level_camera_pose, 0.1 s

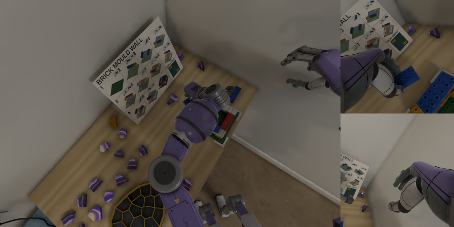R 321 370 260, -25 82 52, -35 -58 74, 39, tips 15 20 124, 24 74 125, 6 74 126, -10 40 66. L 93 668 330, 0 100 0, 59 0 -81, 25, tips 15 -26 124, 23 -66 126, 6 -66 125, -10 -41 58. Base. Camera 769, -2 94 35, 100 2 0
R580593315475582552465442574039t500500500i500500500m500500500r500500500 L523667332500600500559500419025t500500500i500500500m500500500r500500500 B500500500

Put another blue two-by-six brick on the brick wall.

Ri500501500 L533662331501600500531500405010t504464486i498519494m499518493r500499498
